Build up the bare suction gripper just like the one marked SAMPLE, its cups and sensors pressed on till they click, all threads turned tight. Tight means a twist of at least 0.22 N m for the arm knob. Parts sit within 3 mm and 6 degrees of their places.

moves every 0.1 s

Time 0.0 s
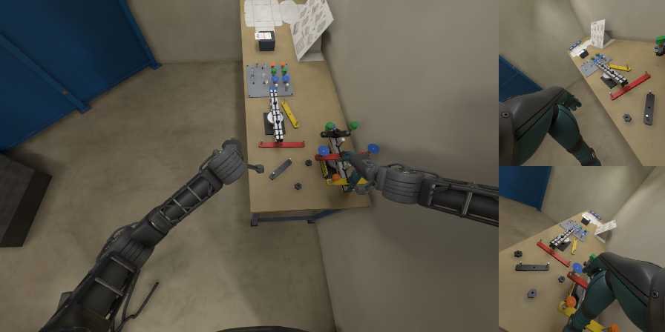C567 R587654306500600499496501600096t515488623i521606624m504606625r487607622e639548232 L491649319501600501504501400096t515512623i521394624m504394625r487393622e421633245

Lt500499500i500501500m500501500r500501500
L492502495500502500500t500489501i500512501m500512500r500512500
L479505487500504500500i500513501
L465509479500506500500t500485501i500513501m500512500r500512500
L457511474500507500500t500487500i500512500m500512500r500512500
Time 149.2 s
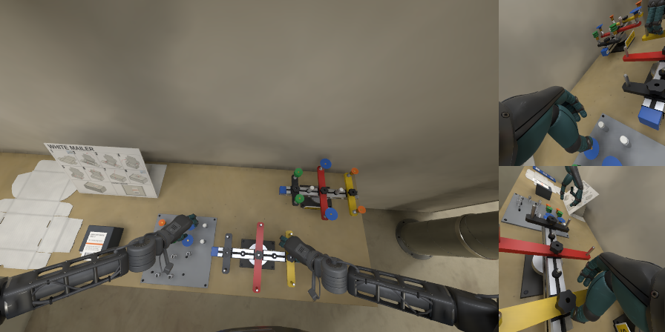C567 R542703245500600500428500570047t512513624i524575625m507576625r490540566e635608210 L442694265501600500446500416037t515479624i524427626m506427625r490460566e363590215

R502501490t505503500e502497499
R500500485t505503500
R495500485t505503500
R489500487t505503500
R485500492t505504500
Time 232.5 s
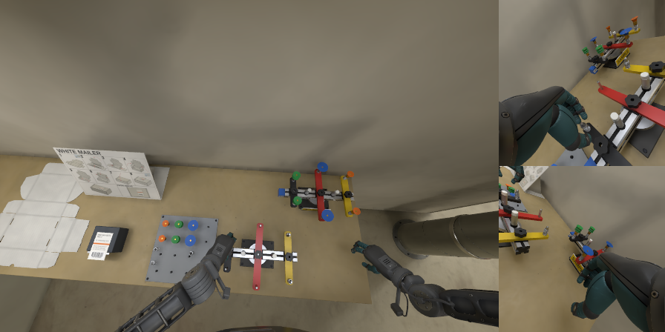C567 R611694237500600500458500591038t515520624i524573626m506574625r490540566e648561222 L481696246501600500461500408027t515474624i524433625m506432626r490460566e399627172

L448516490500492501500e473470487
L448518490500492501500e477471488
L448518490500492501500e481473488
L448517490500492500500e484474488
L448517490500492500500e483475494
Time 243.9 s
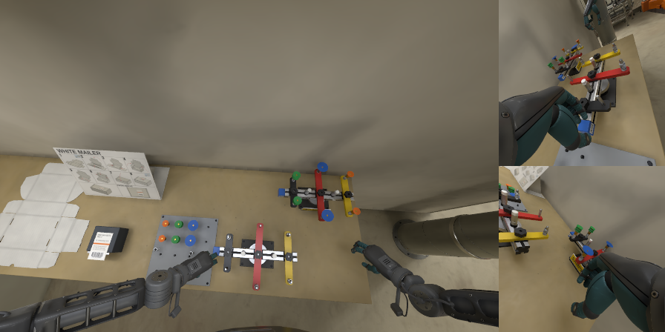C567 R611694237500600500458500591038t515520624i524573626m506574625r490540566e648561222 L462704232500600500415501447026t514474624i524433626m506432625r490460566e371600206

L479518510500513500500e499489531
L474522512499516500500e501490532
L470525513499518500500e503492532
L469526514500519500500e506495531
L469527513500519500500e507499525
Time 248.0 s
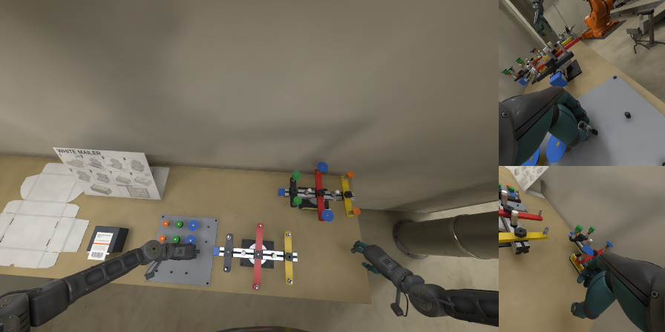C567 R611694237500600500458500591038t515520624i524573626m506574625r490540566e648560222 L437736240500600500400500497009t515467624i524443626m506443626r490459561e378613209

L505485501500497500500
L510477504500494500500
L517474507500490500500
L522473508500488500500
L523473507500488500500e493488504
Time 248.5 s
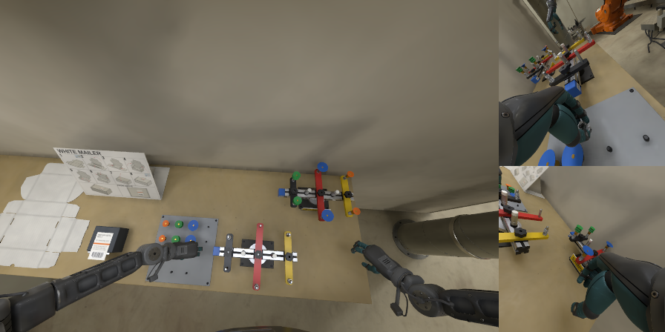C567 R611695237500600500458500591038t515520624i524573626m506574625r490540566e648561221 L443725242499600500401500484009t515467624i524443626m506443626r490459561e374607209

L522474507500488500500e495493495
L522475506500488499500
L524474507500487499500
L528470509500484500500
L532468510500482500500
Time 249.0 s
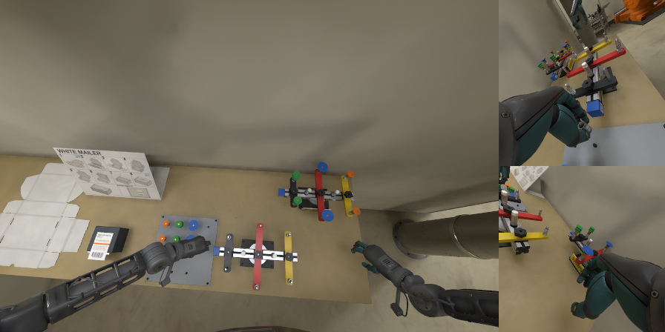C567 R611694237500600500458500591038t515520624i524573626m506574625r490540566e648561222 L455712245500600500407500464009t515467624i524443626m506443626r490459561e374606201

L533470512500481500500
L533473512500481501500
L534474511501481501500
L534476511501481500500
L533480512500481500500
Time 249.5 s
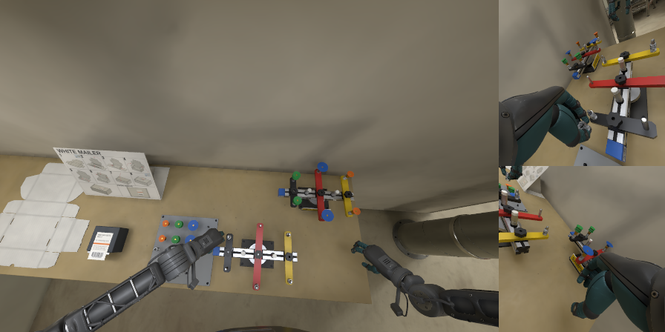C567 R611694236500600500458500591038t515520624i524573626m506574625r490540566e648561222 L474696252500600500426500432009t515467624i524443626m506443626r490459561e385620186

L533486512500481500500
L534493511501481500500
L534499510501481500500
L534501510500481500500
L535502510500482500500
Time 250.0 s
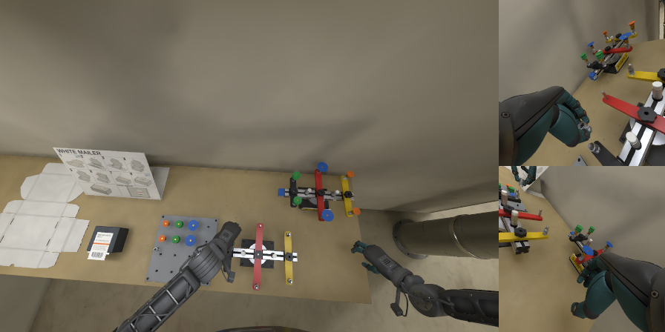C567 R611694237500600500458500591038t515520624i524573626m506574625r490540566e648561222 L492692258500600500455500411009t515467624i524443626m506443626r490459561e412636176

L535502511500482501500
L534502511501482501500e554513498
L534502511501481500500e543511510
L533502511501482500500e534510520
L531501512500483500500e529509526
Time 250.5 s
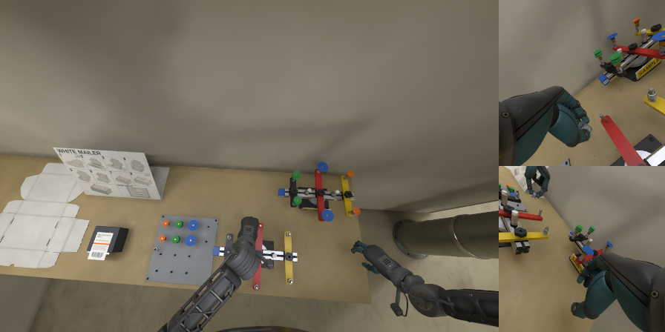C567 R611694237500600500458500591038t515520624i524573626m506574625r490540566e648561222 L510693264500600500487500401009t515467624i524443626m506443626r490459561e438643178

L526503509500486500500e523507525
L516508505500491500500e515504515
L507510502500496500500
L502506500
hold
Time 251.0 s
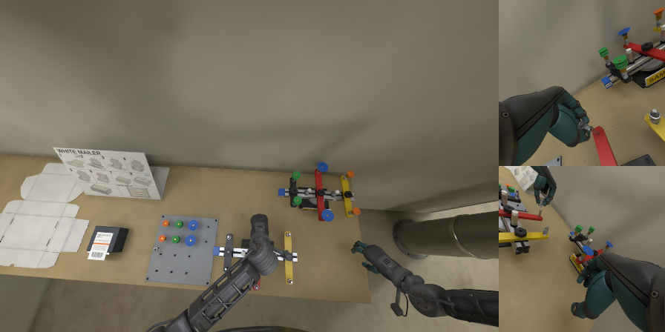C567 R611694237500600500458500591038t515520624i524573626m506574625r490540566e648561222 L517696267500600500502500400009t515467624i524443626m506443626r490459561e445645185

hold
L500500500500500500500
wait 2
L500503504500500499500
L500505507501500499500
L500506506
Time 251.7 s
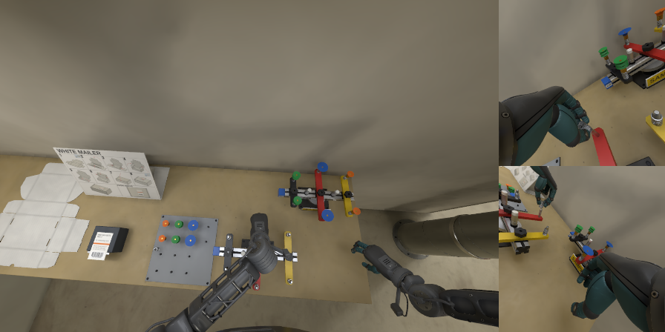C567 R611694237500600500458500591038t515520624i524573626m506574625r490540566e648561222 L517697268501600501502501400009t515467624i524443626m506443626r490459561e445645186

L501506502
L500507500
L500509500
L499514500
L500519500
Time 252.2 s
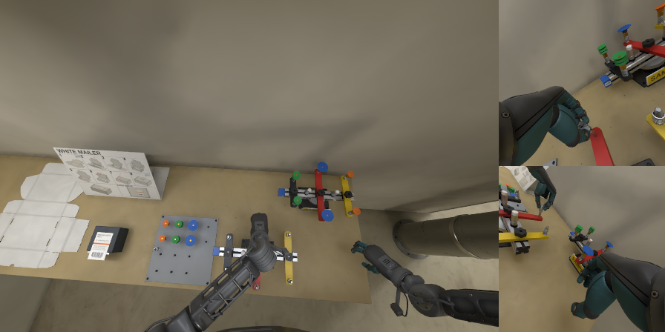C567 R611694237500600500458500591038t515520624i524573626m506574625r490540566e648561222 L518702269501600501502501400009t515467624i524443626m506443626r490459561e446646187

L500521500
L500519500
L500511500
L499504500
hold
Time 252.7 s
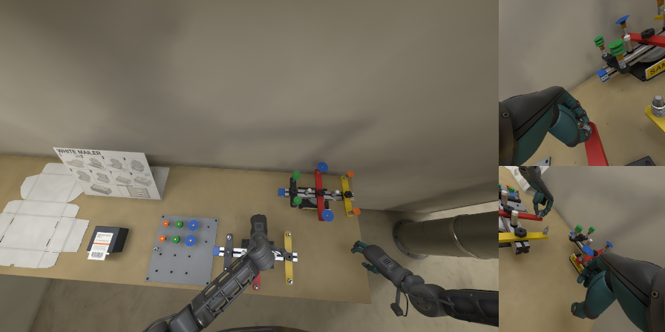C567 R611694237500600500458500591038t515520624i524573626m506574625r490540566e648561222 L518710269501600501502501400009t515467624i524443626m506443626r490459561e446646188

hold
Lt500496499i500502499m500502499
Lt500499500i500501500m500501500
Lt500501500i500499500m500499500
Lt500503500i500497500m500497500
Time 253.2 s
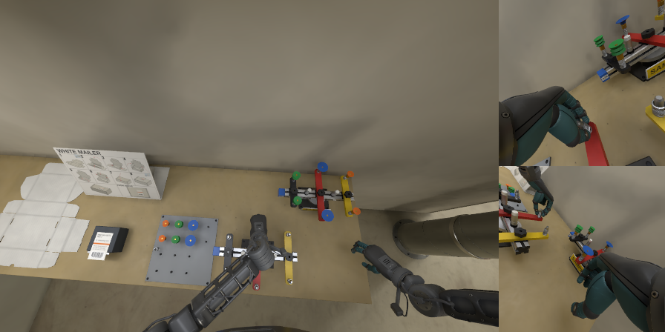C567 R611694237500600500458500591038t515520624i524573626m506574625r490540566e648561222 L517710269501600501502501400010t515468624i524442626m506443626r490459561e446646188

Lt500504500i500495500m500495500
Lm500496500
Lt500501500i500495500m500495500r500500502
Lt500499500i500498500r500501503
L500498500r500501504
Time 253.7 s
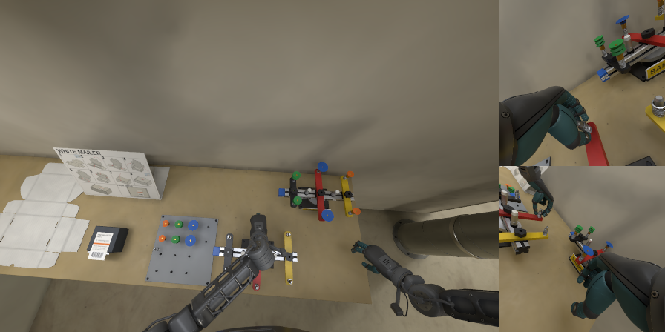C567 R611694237500600500458500591038t515520624i524573626m506574625r490540566e648561222 L517710269501600501502501400020t515471624i524436626m506436626r490459562e446646188

L501485500r500501503
L498473499500499500500t500504500i500496500m500496500r500500502e496499496
L482471496500494500500t500504500e489498489
L463476493500488500500r500500501e476497487
L451484489500484500500e467496488
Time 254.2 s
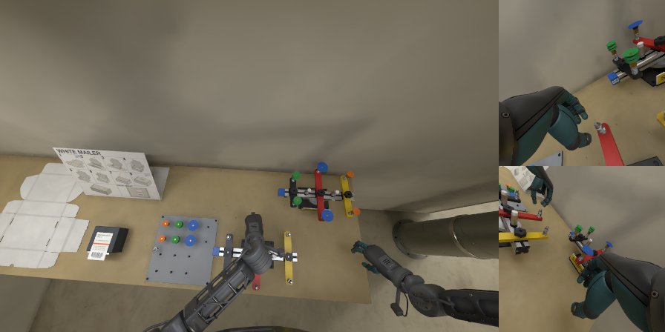C567 R611694236500600500458500591038t515520624i524573626m506574625r490540566e648561222 L510699267501600501511501401027t515474624i524432626m506432626r490460566e441645184

L448490489500483500500e470493482
L446494488499483501500e480490472
L445495487499483501500
L446499488500483501500
L446506488500483501500
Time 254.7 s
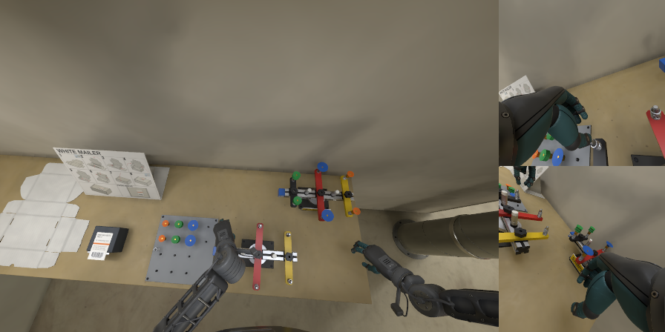C567 R611694237500600500458500591038t515520624i524573626m506574625r490540566e648561222 L481695261501600501541500409027t515474624i524432626m506432626r490460566e428639171

L447513488500483501500
L448517488500483501500e482487485
L448518489500483500500
L448519489500483500500
L448519488500484501500
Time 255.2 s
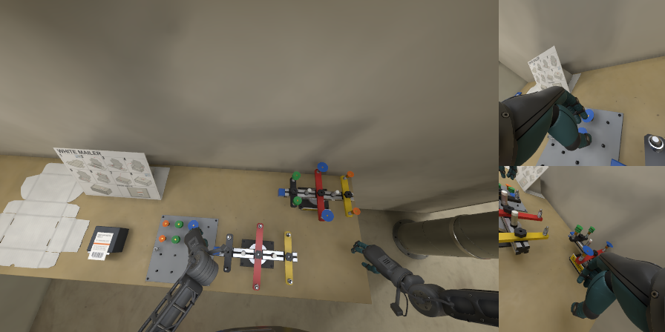C567 R611695237500600500458500591038t515520624i524573626m506574625r490540566e648561221 L453704255501600500567500426027t515474624i524432626m506432626r490460566e419633162

L449518488500484501500e490491491
L448518489500483501500e490492493
L448518489500483500500
L449519488500484500500
L449519488500484501500
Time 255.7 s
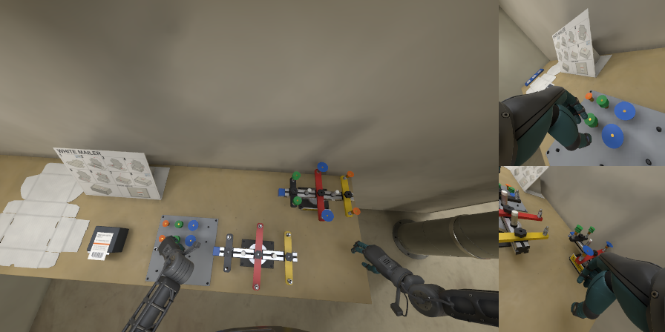C567 R611695237500600500458500591038t515520624i524573626m506574625r490540566e648561221 L426714249501600501586500449027t515474624i524432626m506432626r490460566e415628158

L449518489500484501500e495498500
L449518489500483500500e494499502
L449517489500484500500e496501503
L453517489500485500500e498502505
L466517492499489501500e499504507
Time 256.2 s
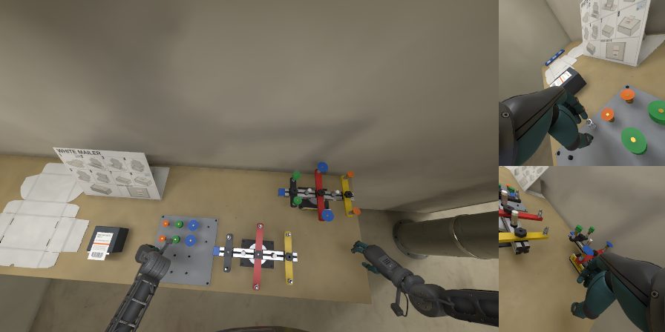C567 R611694237500600500458500591038t515520624i524573626m506574625r490540566e648560222 L399724243501600501597499477027t515474624i524432626m506432626r490460566e413628159

L480516496500494501500
L493510499
L498503499500499500500
hold
hold
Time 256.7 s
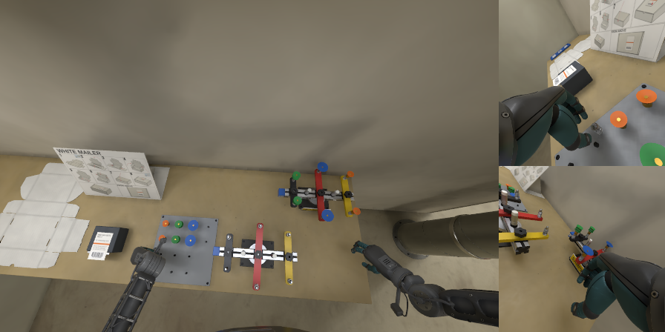C567 R611694237500600500458500591038t515520624i524573626m506574625r490540566e648561222 L394728242500600500598500483027t515474624i524432626m506432626r490460566e413629161

hold
L501505506
L502511511499501500500
L502515510
L501516504
